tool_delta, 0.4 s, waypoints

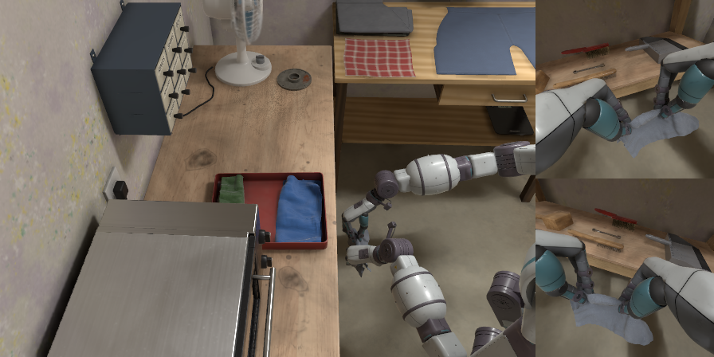R 281 1550 1089, 6 93 -36, -99 10 9, 0, tips 20 47 154, 27 64 155, 6 61 154. L 281 1551 990, 12 93 35, 99 -10 -6, 0, tips 21 -47 154, 28 -65 155, 6 -61 154. Base. Camera 1855, -3 74 67, 100 4 0

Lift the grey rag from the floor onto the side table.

R535490406500500500500t504527490i501483493m501493497 L535510406501500500500t503475490i500518493m501507496 B500500500
